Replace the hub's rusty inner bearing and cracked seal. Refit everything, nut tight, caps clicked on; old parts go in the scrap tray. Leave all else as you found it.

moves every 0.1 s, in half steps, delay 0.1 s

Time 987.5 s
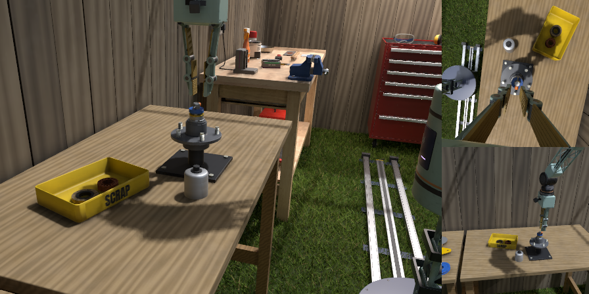C522 R485561508500600500405500530026e571395512

R503542393500500500540
R501546392500500500533
R505548394
R501554396
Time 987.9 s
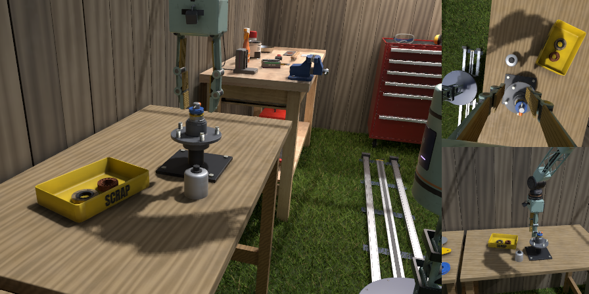C522 R486567487500600501405500530070e568399499

R503566409
R501576424
R500572453
R501554479
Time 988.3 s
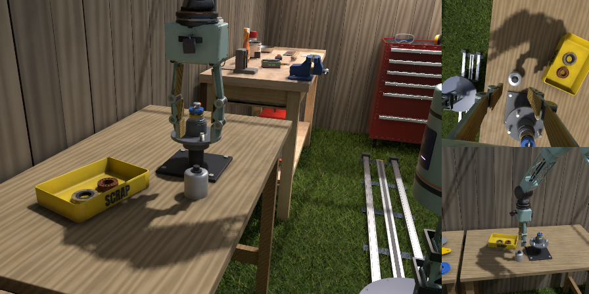C522 R486578469501600502405500530074e561408485

R502528497
R502510501
hold
hold
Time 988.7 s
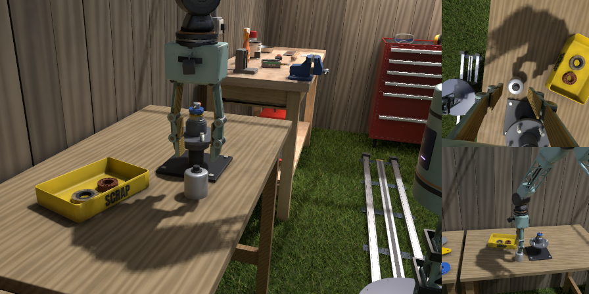C522 R486588465501600501405500530074e558413483

hold
hold
R500524500
R498548499
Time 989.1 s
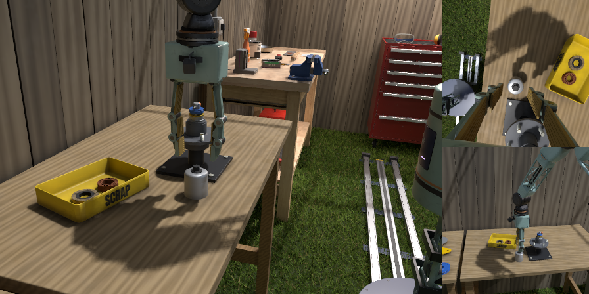C522 R486588465500600500405500530074e558412484

R498562499
R498552499
R502530501
R499512502
